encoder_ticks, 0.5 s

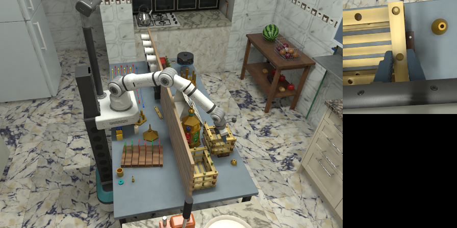R joints 39 61 64 15 42 135, 666 -441 140, 30 -2 -95, -7 -100 0, 21. Torso joints 600. Base. Camera 11 -1532 1369, 20 74 -64, 97 -26 0
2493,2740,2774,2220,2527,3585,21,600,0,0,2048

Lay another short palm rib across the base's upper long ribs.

2493,2750,2772,2223,2519,3582,13,600,0,0,2048
